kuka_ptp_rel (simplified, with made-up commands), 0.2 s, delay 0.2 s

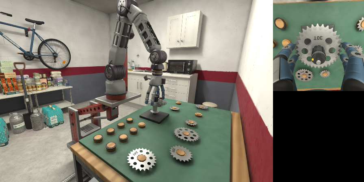R joints 3 13 134 1 34 -93, 653 -14 128, -3 1 -100, 0 100 1, 124, tips 19 -70 147, 18 70 147, -18 70 147, -18 -69 147. Torso joints 391. Camera 994 -657 359, -59 77 -24, 80 61 1

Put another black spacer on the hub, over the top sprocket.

PTP_REL {A1 0.29, A2 -1.73, A3 -0.55, A4 -0.06, A5 2.28, A6 -0.23}
GRIP(125.7)
